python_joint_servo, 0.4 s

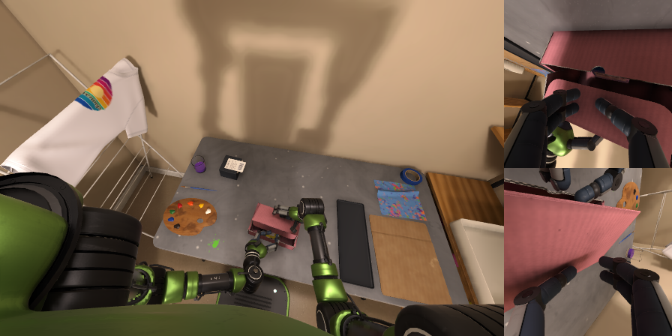R joints -12 -6 94 3 -82 -71, 446 -45 900, 15 69 -71, 3 71 70, 32, tips 0 -25 145, 12 24 147, -12 24 146. L joints -71 -20 86 -66 -71 9, 342 -31 881, 72 -52 -45, 48 85 -21, 22, tips 0 19 144, 12 -19 147, -12 -20 146. Torso joints 791. Base. Camera 100 15 1785, 54 12 -83, 21 -98 0
right.servo_j([-0.215, -0.101, 1.639, 0.045, -1.425, -1.236])
right.gripper.move(0.032)
right.move_thumb(0.000, -0.025, 0.145)
right.move_index(0.012, 0.024, 0.147)
right.move_middle(-0.012, 0.024, 0.146)
left.servo_j([-1.244, -0.349, 1.509, -1.150, -1.245, 0.151])
left.gripper.move(0.022)
left.move_thumb(0.000, 0.019, 0.144)
left.move_index(0.012, -0.019, 0.147)
left.move_middle(-0.012, -0.020, 0.146)
torso.move(0.791)
base.move(0.000, 0.000, 0.000)

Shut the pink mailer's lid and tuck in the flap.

right.servo_j([-0.212, -0.128, 1.647, 0.046, -1.406, -1.229])
right.gripper.move(0.034)
right.move_thumb(0.000, -0.027, 0.146)
left.servo_j([-1.255, -0.341, 1.486, -1.153, -1.241, 0.165])
left.gripper.move(0.027)
left.move_thumb(0.000, 0.025, 0.146)
left.move_index(0.012, -0.019, 0.146)
